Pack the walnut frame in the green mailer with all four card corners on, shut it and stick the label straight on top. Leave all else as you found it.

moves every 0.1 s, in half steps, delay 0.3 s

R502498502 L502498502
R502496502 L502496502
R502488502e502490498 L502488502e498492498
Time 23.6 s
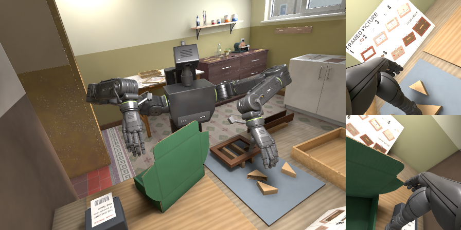C525 R459582382500600500521500402081t513490603i518589604m503590605r489590602l476588586e401555456 L563614386500600500479500598081t513510603i518411604m503410605r489410602l476412586e613563462

R502478502e500478498 L500478502e498480498
R499464504e500464498 L500464502e498466498
R499452504e500452498 L500454502e498454498
R499442504e502444498 L502442502e500446500
R502432502e505438497 L502432502e500440500
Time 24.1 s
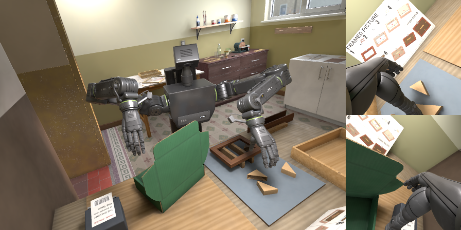C525 R459580382500600500521500402081t513490603i518589604m503590605r489590602l476588586e401554456 L563613386500600500479500598081t513510603i518411604m503410605r489410602l476412586e613562462

R502430502e505436497 L502430502e500440500
R502432502e505438497 L502432502e498440500
R502440502e502442498 L502440502e498444500
R502442502e502444498 L500442502e498446500
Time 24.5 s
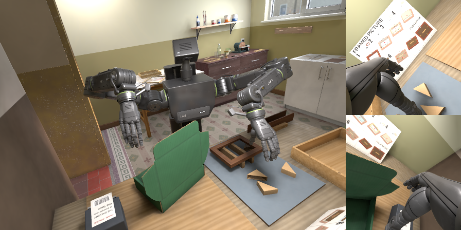C525 R458572382500600500521500402081t513490603i518589604m503590605r489590602l476588586e401546456 L563604386500600500479500598081t513510603i518411604m503410605r489410602l476412586e613553462

R502446502e502446498 L500446502e498448498
R502448502e500446498 L500448502e500450498
R502446502e500446498 L501446504e500448498
R500446502e500446498 L501446504e500446498
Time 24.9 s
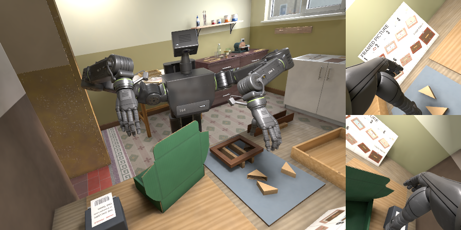C525 R459562382500600500521500402081t513490603i518589604m503590605r489590602l476588586e401536456 L563594386500600500479500598081t513510603i518411604m503410605r489410602l476412586e613544462

R499442504e500444498 L502444502e500444500
R499440504e502442498 L502442502e498444498
R501440504e502442498 L502440502e498444498
R502444502e502442498 L502444502e498446498
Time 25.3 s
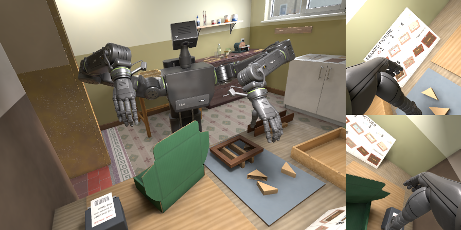C525 R459553382500600500521500402081t513490603i518589604m503590605r489590602l476588586e401528456 L563585386500600500479500598081t513510603i518411604m503410605r489410602l476412586e613535462

R502446502e502444498 L502446502e498446498
R502446502e502446498 L500446502e498448498
R502446502e503448496 L500446502e498450498
R501448504e501448496 L499448504e500450498
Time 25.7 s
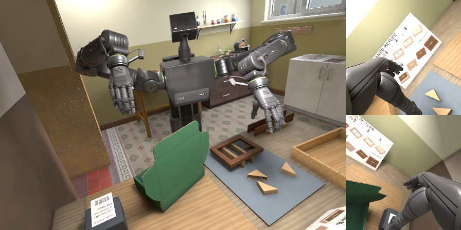C525 R459544382500600500521500402081t513490603i518589604m503590605r489590602l476588586e401518456 L563576386500600500479500598081t513510603i518411604m503410605r489410602l476412586e613526462

R501444504e500444498 L501444504e500446498
R501442504e500442498 L501444504e500444498
R502442502e502440498 L502442502e498444498
R502448502e500444498 L502450502e498446498
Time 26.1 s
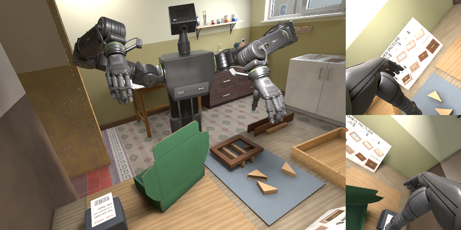C525 R459535382500600500521500402081t513490603i518589604m503590605r489590602l476588586e401510456 L563568386500600500479500598081t513510603i518411604m503410605r489410602l476412586e613517462

R502458502e500452498 L502458502e499452496
R502470502e498466498 L502472502e498466498
Re500480498
hold
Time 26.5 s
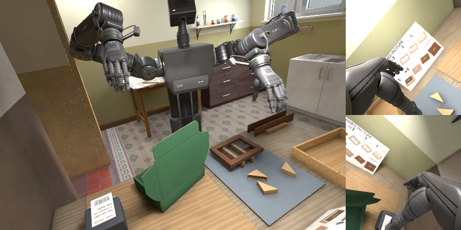C525 R459526382500600500521500402081t513490603i518589604m503590605r489590602l476588586e401501456 L563559386500600500479500598081t513510603i518411604m503410605r489410602l476412586e613508462

hold
hold
B500501502
B501506512
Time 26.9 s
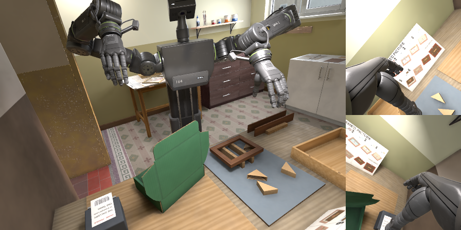C525 R459523382500600500521500402081t513490603i518589604m503590605r489590602l476588586e401496456 L563556386500600500479500598081t513510603i518411604m503410605r489410602l476412586e613504462

R501498504 B502515529
L507498504 B503524547
B503530560
B503533564
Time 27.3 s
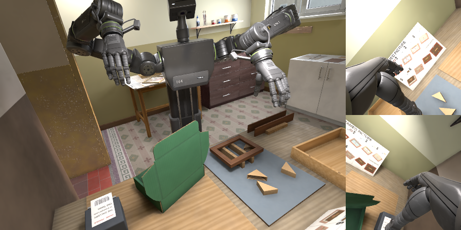C525 R462523381501600500523500403081t513490603i518589604m503590605r489590602l476588586e402496455 L566555387501600500477500597081t513510603i518411604m503410605r489410602l476412586e614504463

B503531560
B503525548
B502515531
hold
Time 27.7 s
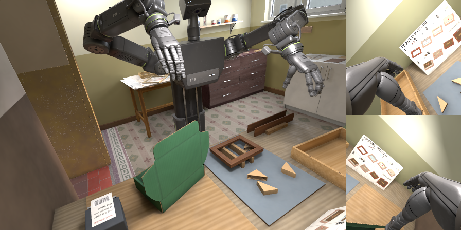C525 R500523377500600500539501408081t513490603i518589604m503590605r489590602l476588586e425496441 L601556400500600500461500592081t513510603i518411604m503410605r489410602l476412586e633504482

hold
hold
hold
hold
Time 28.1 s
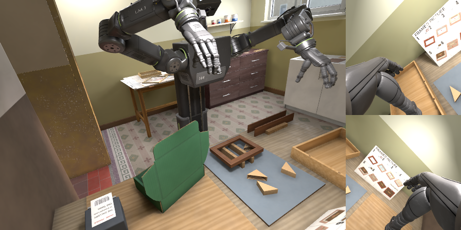C525 R515523378500600500545500411081t513490603i518589604m503590605r489590602l476588586e439497434 L615555409500600500455500589081t513510603i518411604m503410605r489410602l476412586e643504495

hold
hold
hold
hold
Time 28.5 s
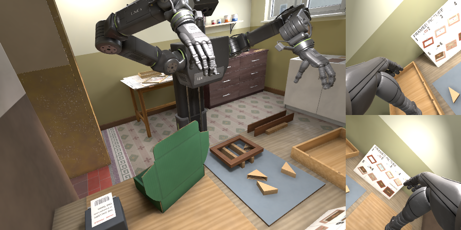C525 R514523377500600500545500411081t513490603i518589604m503590605r489590602l476588586e439496434 L614555408500600500455500589081t513510603i518411604m503410605r489410602l476412586e642504494

hold
Lr500504501
Li501500500m501500500r500524499l501513505
Li502500500r501551481l504539502
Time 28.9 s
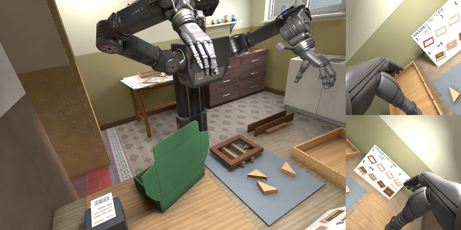C525 R514523377500600500545500411081t513490603i518589604m503590605r489590602l476588586e439496434 L614555408500600500455500589081t513510603i518411604m503410605r489410602l476412586e643504494

Lm502500500r502550460l506553481
Lr503529456l504540462
Ll503516464
Ll501501482
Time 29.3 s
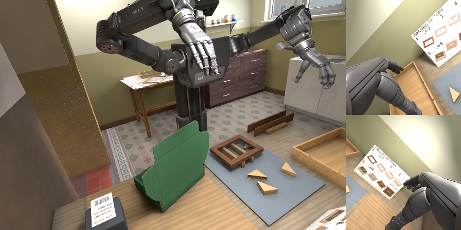C525 R514523377500600500545500411081t513490603i518589604m503590605r489590602l476588586e439496434 L614555408500600500455500589081t513510603i519411604m504410605r489450594l478439591e643504494

Ll500499494
Lr500500499
Rr500496501 Ll500500498
Ri501500500m501500500r500476499l501487505
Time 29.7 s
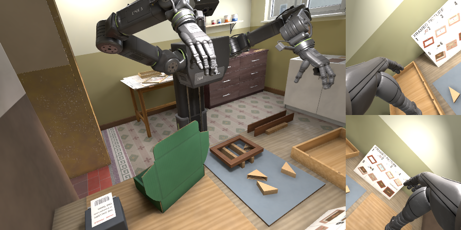C525 R514523377500600500545500411081t513490603i518589604m503590605r489590602l476588586e439496434 L614555408500600500455500589081t513511603i520411604m505410605r492466556l482467552e643504494

Ri502500500r501449481l504461502
Rm502500500r502450459l506447481
Rr503471456l505460461
Rl503483465
hold
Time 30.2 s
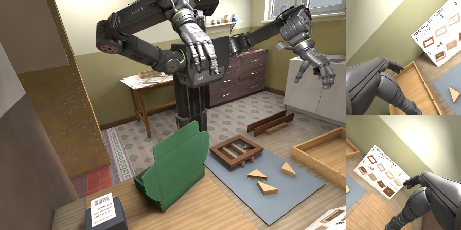C525 R514523377500600500545500411081t513490603i519589604m504590605r488550594l478561591e439496434 L614555408500600500455500589081t513511603i520411604m505410605r492466556l482467550e643504494

hold
Rr500500499l501500498 L497512514500506500500
L495528525500512500500
L489552543500524500500
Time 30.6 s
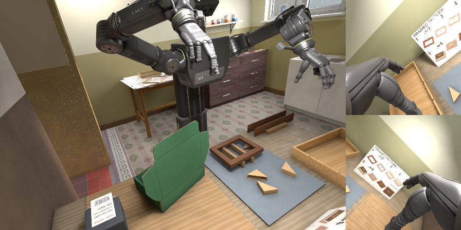C525 R514523377500600500545500411081t513489603i520589604m505590605r491533556l482532553e439496434 L614555408500600500455500589081t513511603i520411604m505410605r492466556l482467550e643504494

L486570558500532500500
L482586570500540500500
L480594578500544502500e536546552
L478598581500546502500e534550554
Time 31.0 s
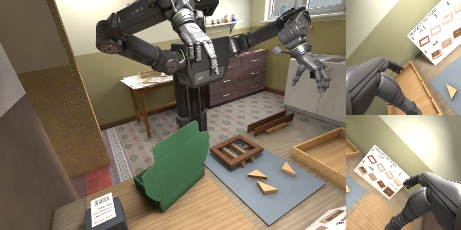C525 R514523377500600500545500411081t513489603i520589604m505590605r491533556l483532551e439496434 L613560412500600500462500592081t513511603i520411604m505410605r492466556l482467550e645506497

L478600581500546502500
L477600583500546500500
L478600581500546500500
L479592575502542500500
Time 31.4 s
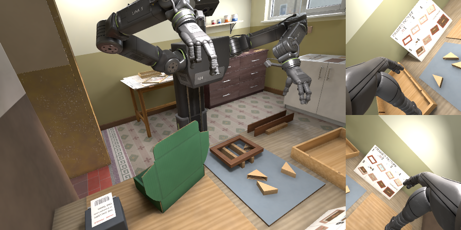C525 R514523377500600500545500411081t513489603i520589604m505590605r491533556l483532551e439497434 L610576424500600500485500599081t513511603i520411604m505410605r492466556l482467550e651513505

L480584567502538500500
L485566554502530500500e509532526
L488548540500522502500e506516520
L493526523e502506509
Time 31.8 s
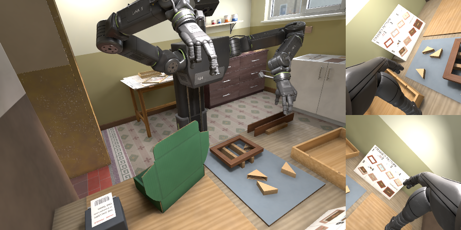C525 R514523377500600500545500411081t513489603i520589604m505590605r491533556l483532551e439497434 L606592436500600500510500599081t513511603i520411604m505410605r492466556l482467550e655523513

L495512513500506500500e501506504
Le500504500
hold
hold
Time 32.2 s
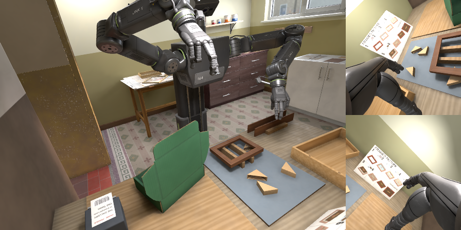C525 R514523377500600500545500411081t513489603i520589604m505590605r491533556l483532551e439496434 L604599442500600500522500598081t513511603i520411604m505410605r492466556l482467550e656527517

hold
hold
hold
R499498506 L499498504
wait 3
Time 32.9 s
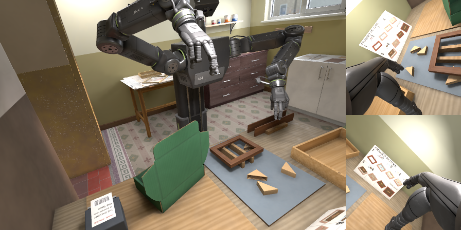C525 R514523377500600500545500411081t513489603i520589604m505590605r491533556l483532551e439497434 L604600443500600500523500597081t513511603i520411604m505410605r492466556l482467550e656527517

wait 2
R502500502
R505502503
R513508505500498498500
R521514506501498496500e505508485
R529522506502498492500e506516479
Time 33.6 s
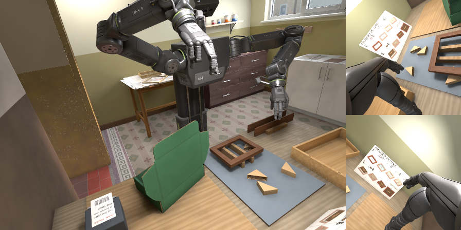C525 R514523378500600500545500411081t513489603i520589604m505590605r491533556l483532551e439497434 L604600443500600500523500597081t513511603i520411604m505410605r492466556l482467550e656527517

R535528507502498490500e507524475
R543534511502496488500e509528473
R548538514503496486500e510534471
R554542517504496482500e510538469
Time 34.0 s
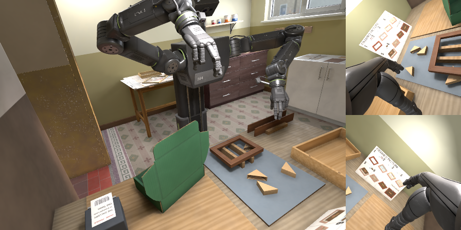C525 R517525378502600501546500411081t513489603i520589604m505590605r491533556l483532551e440498433 L604599443500600500523500597081t513511603i520411604m505410605r492466556l482467550e656527517

R559544522504498478500e511544467
R560546524505498475500e509552467
R562548529507498473500e509558467
R559548532510498469500e506562471
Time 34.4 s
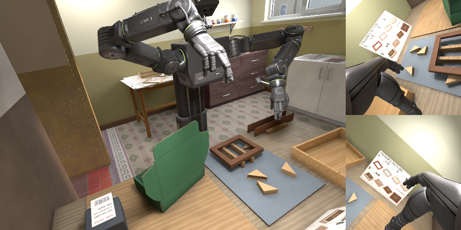C525 R525531379509600502548498412081t513489603i520589604m505590605r491533556l483532551e441502428 L604600443500600500523500597081t513511603i520411604m505410605r492466556l482467550e656527517

R556544536511500465500e503568474
R553540539512502462500e498574479
R549536542514504460500e497578483
R542532543514504458500e494576491
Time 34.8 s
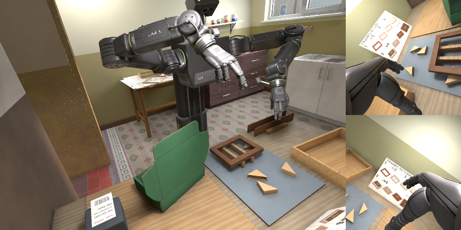C525 R535539383523597506548494412081t513489603i520589604m505590605r491533556l483532551e442511423 L604600443500600500523500597081t513511603i520411604m505410605r492466556l482467550e656527517

R536526542513504456500e488578498
R532518533507504454500e488580500
R533510519494502456500e494582501 Le500498498
R538500502474500456500e500584500
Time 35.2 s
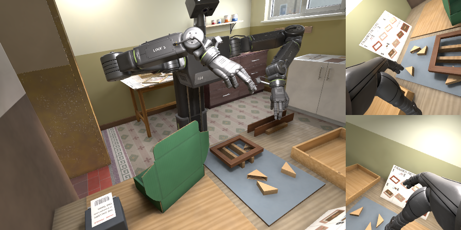C525 R545545390543590512545491411081t513489603i520589604m505590605r491533556l483532551e442523420 L604600443500600500523500597081t513511603i520411604m505410605r492466556l482467550e656527517

R544490484453496458500e515588497
R545482476435494458500e523598498
R540478475422496462500e522604504
R529478479416498463500e524608513
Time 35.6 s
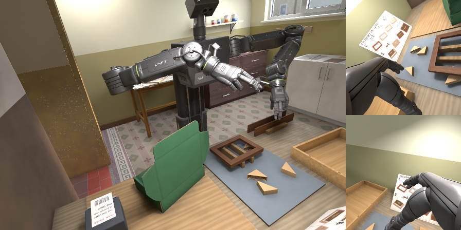C525 R551546393563577510540479411081t513489603i520589604m505590605r491533556l483532551e441536420 L604599443500600500523500597081t513511603i520411604m505410605r492466556l482467550e656527517

R514478491415500467500e520614524
R503480505417498467500
R491486523420496470500
R483498544426490473500e509618567
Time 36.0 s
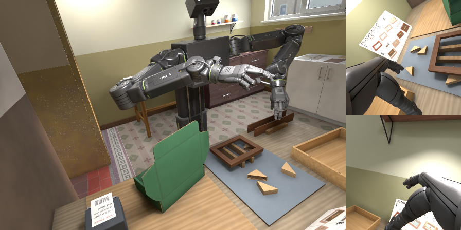C525 R559542387580557482532434432081t513489603i520589604m505590605r491533556l483532551e444555422 L604600443500600500523500597081t513511603i520411604m505410605r492466556l482467550e656527517

R475514566431482480500e500612584
R468538587440474492500
R464568601449466508500e484592611
R457598602462464527500e478576618
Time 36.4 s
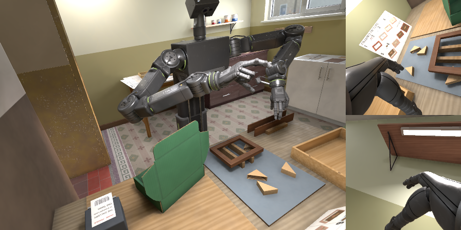C525 R558539389588535466522410463081t513489603i520589604m505590605r491533556l483532551e445569428 L604600443500600500523500597081t513511603i520411604m505410605r492466556l482467550e656527517

R450624596475468544500e471558623
R440648584486474560500e469542624
R429666571498482573500e466526622
R415674560506490581500e464512617
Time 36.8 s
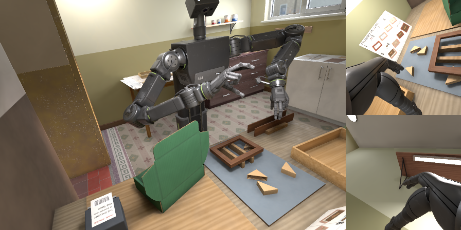C525 R553547404593525472525403496081t513489603i520589604m505590605r491533556l483532551e443584444 L604600443500600500523500597081t513511603i520411604m505410605r492466556l482467550e656527517

R398674551515498587500e464498611
R383666544521506588500e465488603
R372654540526512587500e469480596
R366636537526518585500e473476586
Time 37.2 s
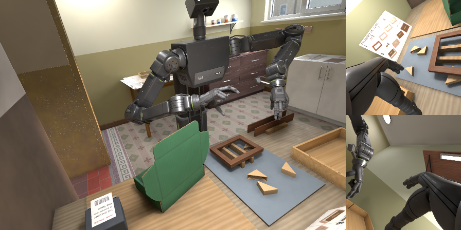C525 R542572417581555481557418505081t513489603i520589604m505590605r491533556l483532551e437590465 L604600443500600500523500597081t513511603i520411604m505410605r492466556l482467550e656527517

R364618536527520579500e475472575
R368596537526522573500e479472565
R379576535524520564500e481472553
R394556532520520555500e485476544
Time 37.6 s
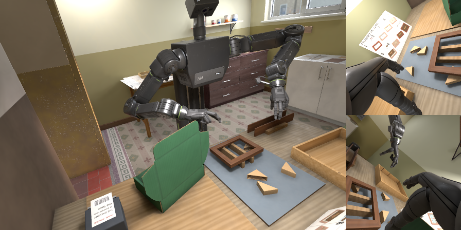C525 R521599424546588487588453493081t513489603i520589604m505590605r491533556l483532551e432588482 L604599443500600500523500597081t513511603i520411604m505410605r492466556l482467550e656527517

R413540527516516544500e489480533
R435526522512512533500
R458516514506508520500
R480508508504504511500
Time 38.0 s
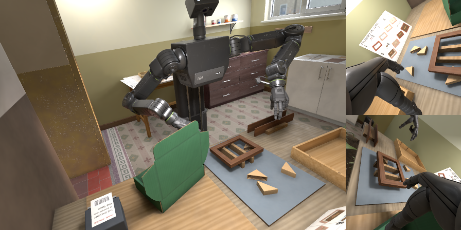C525 R500614429510599496597489478081t513489603i520589604m505590605r491533556l483532551e429583493 L604599443500600500523500597081t513511603i520411604m505410605r492466556l482467550e656527517

hold
hold
hold
hold
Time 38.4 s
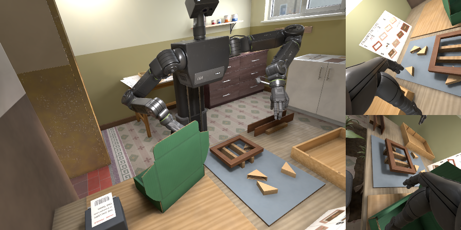C525 R491617432496600501596505472081t513489603i520589604m505590605r491533556l483532551e428581496 L604600443500600500523500597081t513511603i520411604m505410605r492466556l482467550e656527517

hold
R505504493e491494482
R510510482e483488464
R517518467e486494446
R520524459e497506442
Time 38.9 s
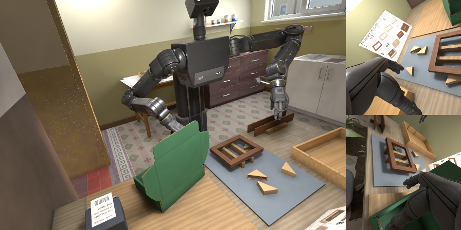C525 R491617432495600502596506472081t513489603i520589604m505590605r491533556l483532551e428581496 L604600443500600500523500597081t513511603i520411604m505410605r492466556l482467550e656527517

R520522459e506514448
R516518469e508514461
R510510482
R505504493
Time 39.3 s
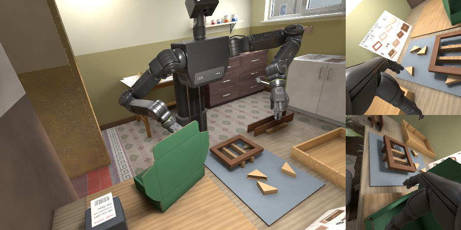C525 R493620428495600502596506472081t513489603i520589604m505590605r491533556l483532551e426580489 L604600443500600500523500597081t513511603i520411604m505410605r492466556l482467550e656527517

hold
hold
hold
hold
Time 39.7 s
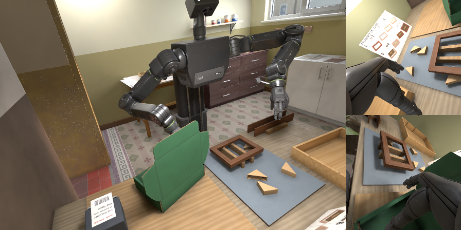C525 R495622423495600502596506472081t513489603i520589604m505590605r491533556l483532551e427582483 L604600443500600500523500597081t513511603i520411604m505410605r492466556l482467550e656527517

hold
R501516504
R501534504
R503552505
R501560504
R502558502500504500500
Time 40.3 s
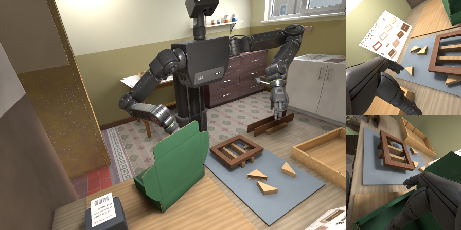C525 R495623423495600502596506472081t513489603i520589604m505590605r491533556l483532551e427582483 L604600443500600500523500597081t513511603i520411604m505410605r492466556l482467550e656527517

R500552502498508500500
R500534502498518500500
R500518502498528500500
R500506500500534500500
